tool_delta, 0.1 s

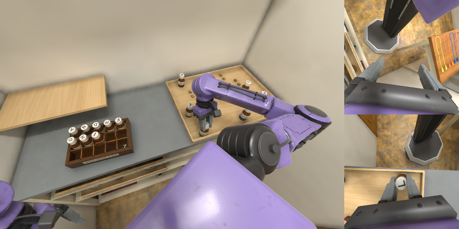R 158 557 322, 18 94 -30, -86 0 -51, 28. L -275 475 -75, 35 86 -37, -18 -32 -93, 94. Base. Head -44 55. Camera 641, 0 82 57, 100 0 0

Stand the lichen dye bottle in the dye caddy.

R510505461500500499490 L500500500 B500500500
